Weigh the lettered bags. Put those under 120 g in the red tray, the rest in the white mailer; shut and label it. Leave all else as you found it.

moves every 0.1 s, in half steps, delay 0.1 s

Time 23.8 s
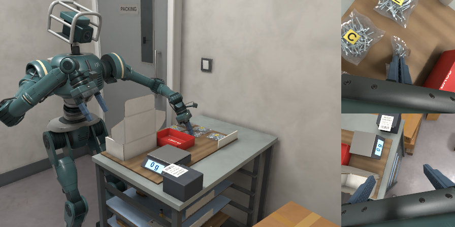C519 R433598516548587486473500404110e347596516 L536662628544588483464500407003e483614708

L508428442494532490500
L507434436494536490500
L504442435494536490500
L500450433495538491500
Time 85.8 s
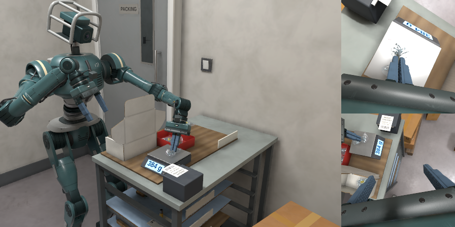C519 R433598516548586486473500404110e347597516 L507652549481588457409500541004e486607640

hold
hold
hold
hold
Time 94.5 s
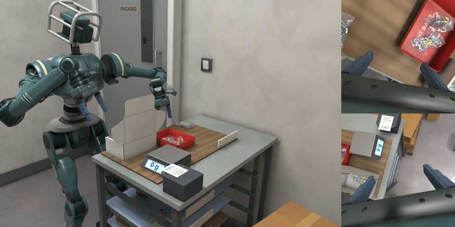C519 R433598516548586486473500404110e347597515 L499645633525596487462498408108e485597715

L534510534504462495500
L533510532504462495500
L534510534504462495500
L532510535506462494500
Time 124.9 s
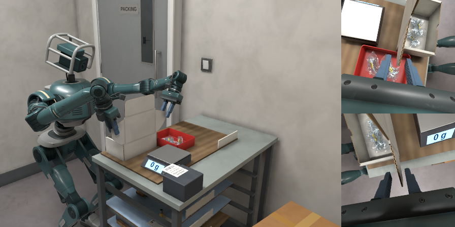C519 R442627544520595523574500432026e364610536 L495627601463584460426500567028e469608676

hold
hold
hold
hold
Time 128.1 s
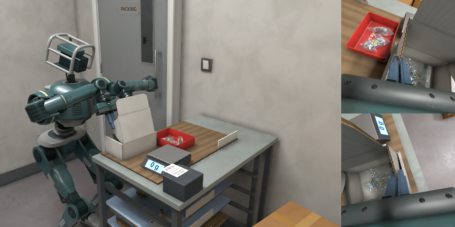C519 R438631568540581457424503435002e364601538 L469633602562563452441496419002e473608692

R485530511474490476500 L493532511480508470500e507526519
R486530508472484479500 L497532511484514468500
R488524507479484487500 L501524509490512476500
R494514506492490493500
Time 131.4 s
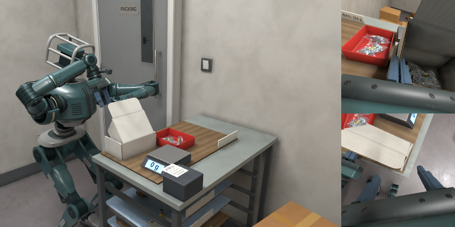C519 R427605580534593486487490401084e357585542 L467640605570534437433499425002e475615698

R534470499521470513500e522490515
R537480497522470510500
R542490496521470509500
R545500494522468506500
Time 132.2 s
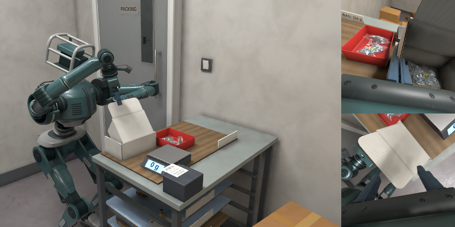C519 R443599578517594528532522408084e372588548 L467640605570534437433499425002e475615698

R535528496519466496500
R533532497519466493500
R533536497518466492500
R531538498514472492500
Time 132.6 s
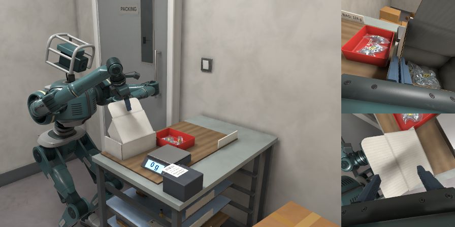C519 R450605578511588546555533423084e379595550 L467640605570534437433499425002e475615698

R525536499509482495500
R510532506505492497500
R494528513
R484526516
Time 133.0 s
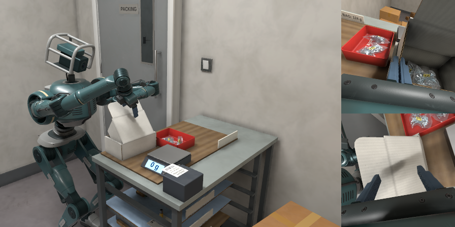C519 R455613578507584554567536435084e384600551 L467640605570534437433499425002e475615698

R481528516500500500500
R483532515
R486536513
R491540508496498498500
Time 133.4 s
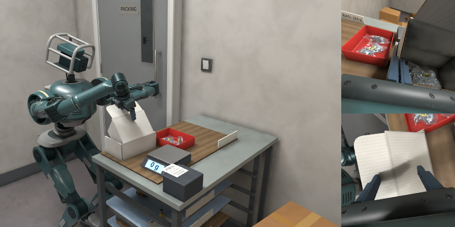C519 R452618581507584554567536435084e380605546 L467641605570533437433499426002e475616698

R495542503495498496500
R498538501491498492500
R498530501484498484500
R499522498478500478489
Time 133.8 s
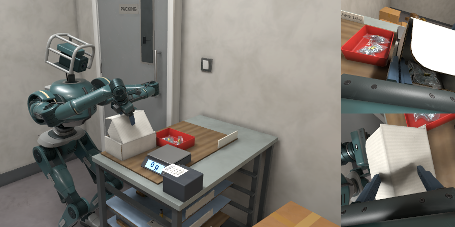C519 R451624582510585552568533435084e377608544 L467641605570533437433499426002e475616698

R503518494475500477500
R507516492474500476485
R508516491474500476500
R510516489479500480500
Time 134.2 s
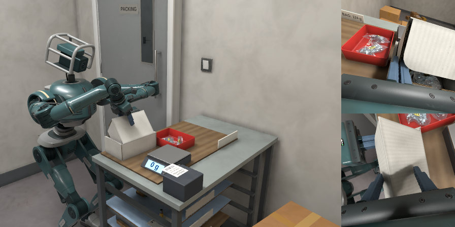C519 R451627582523589539572511432065e372609540 L467641605570534437433499425002e475616698

Re488494495
hold
hold
R501502497499502498490
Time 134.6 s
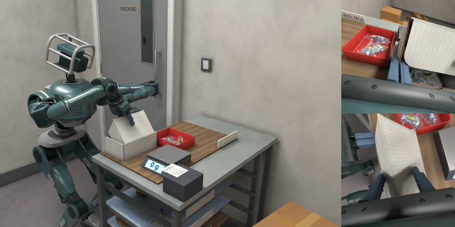C519 R452629581531590531573499431063e369607539 L467641605571534438434500425002e475615698

hold
hold
L500498500
hold
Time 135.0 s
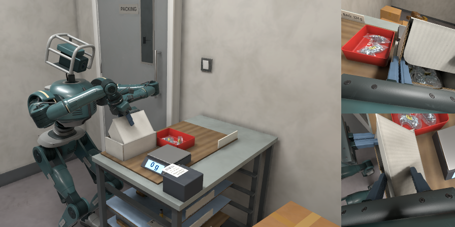C519 R452629581532590531572498431054e369608539 L467641605570535438434500425002e475615698

hold
L500498500498500501512
hold
hold
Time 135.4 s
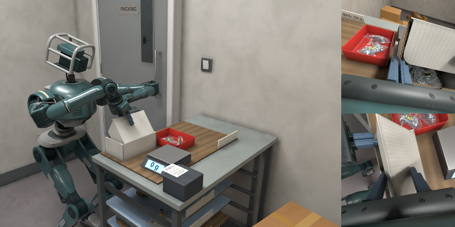C519 R452629581532590531572498431054e369607539 L467641605570535438434499425007e475615698

hold
L490496506
L474490522
L461482532
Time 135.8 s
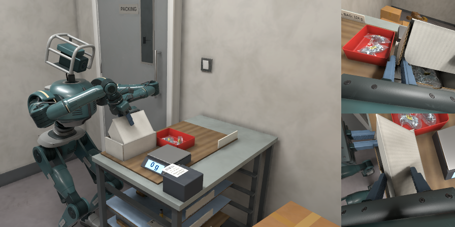C519 R452629581532590531572498431055e369607539 L466640606570535438434499425014e475615698

L459480538
R499510503495500496500 L466484529505500504500e498480497
R495518507486500487500 L477488511512498509500e495472484
R490524511479500480500 L487492498521496516516
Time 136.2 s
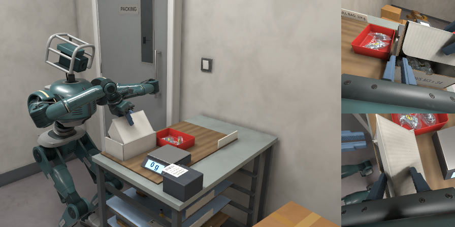C519 R452629581534590528572494431054e368607539 L458636613569537438434499425014e475613698

R490528511477500476500 L493496495525494523500
R490528511477500476500 L493496495527496526500
R490528511480498477500 L492498493527498526500
R492526509486498485500 L492498493525500527500
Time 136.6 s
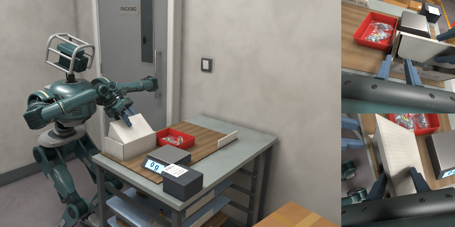C519 R449634583550586513568470434054e363608536 L456635612563558449436502423030e474608694

R492524509 L492498493525502527500
R490520511508500509500 L492496493525506527500
R488516512519500521500 L491494492522512526500
R490514511526500529503 L491488489520518526500
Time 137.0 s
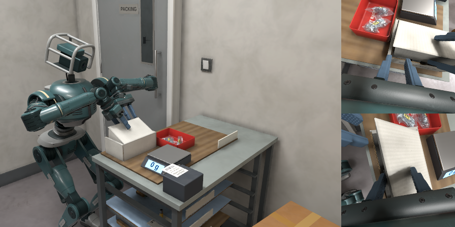C519 R448638585551585512568468434055e361610535 L454634610548578460433503426030e473605691

R490514511530500531500 L493484488518522522500
R492514509530500531504 L497488490512518516500
R492514509530500531500 L498494497505510509500
R494514506528500532500
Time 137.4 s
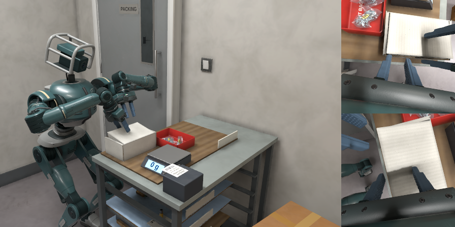C519 R446640587532590530572497431062e364612536 L453632608531588464424500435030e472605690

R498514504529500530500
R499512503523500524500
hold
R498510504504500507500
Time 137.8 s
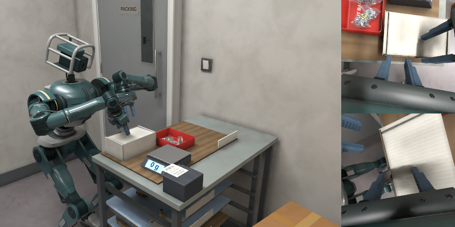C519 R445642587517588545571521432062e368616537 L453631608530588463423500436030e473605690

R498510504
L502500499
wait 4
L502502499
hold
hold
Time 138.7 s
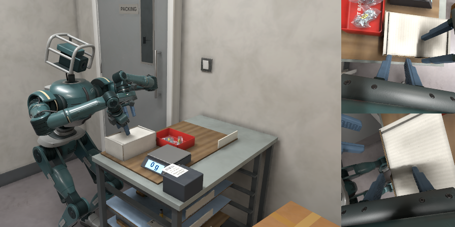C519 R445642587517588545570521432062e368616537 L453632608530588463423500436030e473606690

hold
R501480495498500501500
R506452483494500497474
R521442457486500487500
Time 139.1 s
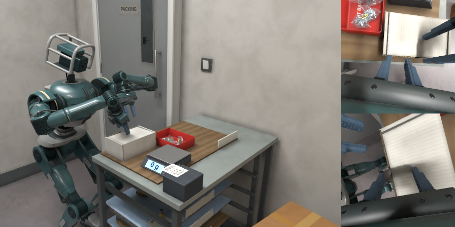C519 R446639586517588544571520432062e368615538 L453632608530588464423500436030e473606690

R536456439476500479500
R544478428470500476500
R547498426470500476500
R547508426471502478500
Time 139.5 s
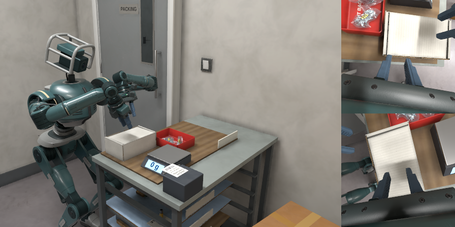C519 R453632574530591528572497431036e369609539 L453632608530588463423500436030e473606690

R547510429470502476500
R548510431468504477500
R546510432468504477500
R547512433468504477500
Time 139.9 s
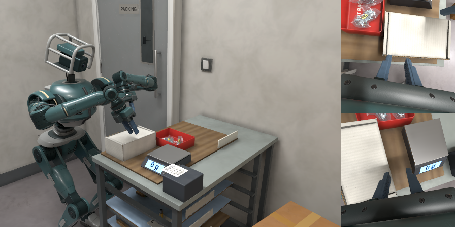C519 R463634558546589507568471433036e368609538 L453632608530588463423500436030e473606690

R544512433469506479500e497498499
R545514434469506479500
R548512435467506480500
R549514437468506481500
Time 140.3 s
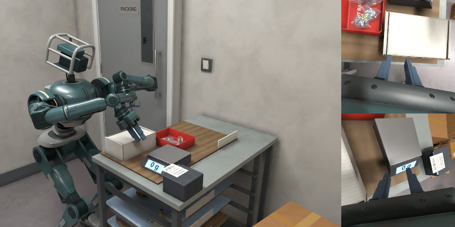C519 R473636544559579485559446440036e368609538 L453632608530588463423500436030e473606690

R549516437468508481500
R551522436467508482500
R552526438465508483500
R555532436465508483500 L500500500
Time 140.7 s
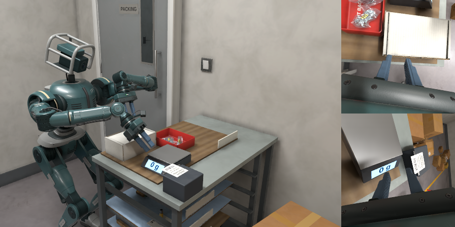C519 R484640530567565464547426453036e372612540 L453632608530588463423500436030e473606690

R556532437468508484500
R550526443472506488500
R539516452477506493500
R522508471488504495500
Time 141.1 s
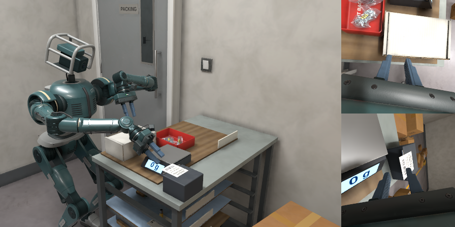C519 R495646517570549448538413469036e380618544 L453632608530588463423500436030e473606690

hold
R499500498499500498500
hold
R500502500
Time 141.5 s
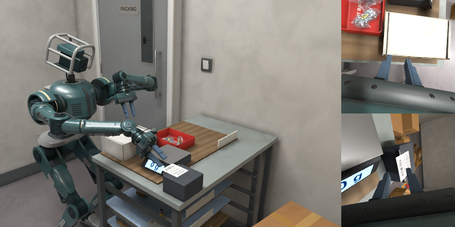C519 R496647515570546445536411472036e383620546 L453632608530588463423500436030e473606690

R503502498
R515506486
R526512473
R528514472
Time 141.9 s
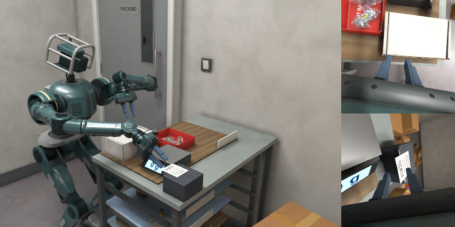C519 R498648513570546445536411472036e384620547 L453632608530588463423500436030e473606690

R523510475
R513504486
hold
hold
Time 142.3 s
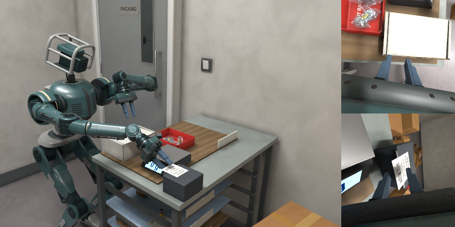C519 R502650509570546445536411471036e390622552 L453632608530588463423500436030e473606690

R500500500500502500464
R500500500
hold
hold
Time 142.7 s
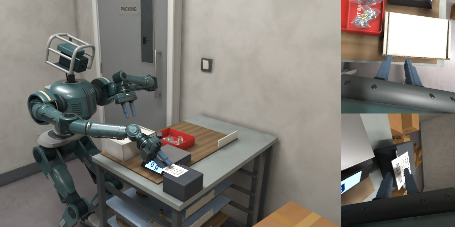C519 R502650509569546445536411471022e390622553 L453632608530588463423500436030e473606690

hold
hold
hold
hold
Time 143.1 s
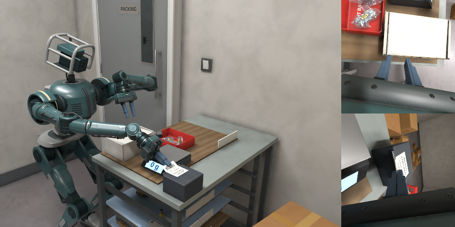C519 R502648508570545444534411472000e390621553 L453632608530588463423500436030e473606690

R497512502
R496502505
R492492507
R487480510
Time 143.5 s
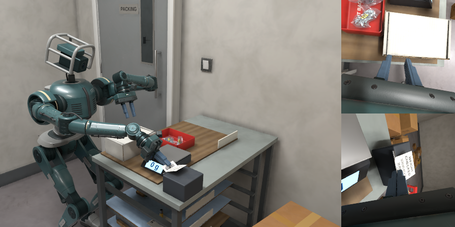C519 R502648509570545444535411472000e390621552 L453632608530588463423500436030e473606690

R484470512
R481470516
R481470516500498500500
R478468522501490502500
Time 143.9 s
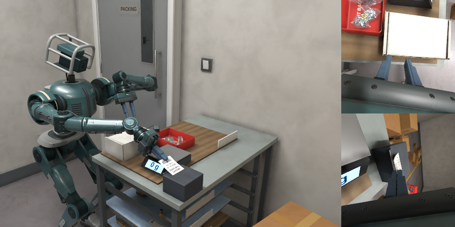C519 R499642512570546445536411471000e386618549 L453632608530588463423500436030e473606690

R470462529502480503500
R466460534503470505500
R468462537503464505500
R469466539505460504500
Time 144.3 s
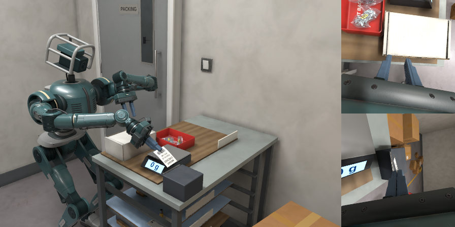C519 R492634518577548457542412477000e377614542 L453632608530588463423500436030e473606690

R470470540505460504500
R469474541505460504500
R468478544505460504500
R466484545505460504500
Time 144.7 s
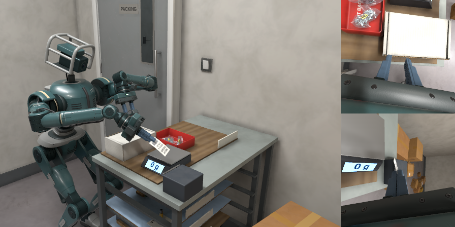C519 R486627527584551483550414488000e366612537 L453632608530588463423500436030e473606690

R466492550502460503500
R466498552502460503500
R467500554504460502500
R467502554503460501500
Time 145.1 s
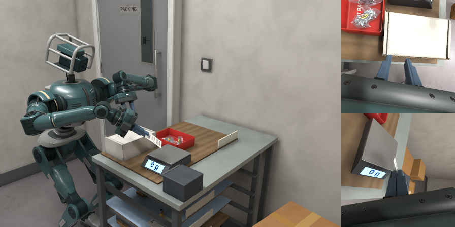C519 R478626537584554509554416502000e359614534 L453632608530588463423500436030e473606690

R466504557503460501500
R463502559503460501500
R460502558500460500500 L501498495500500500470
R455504558500460500500 L513488471497506499500
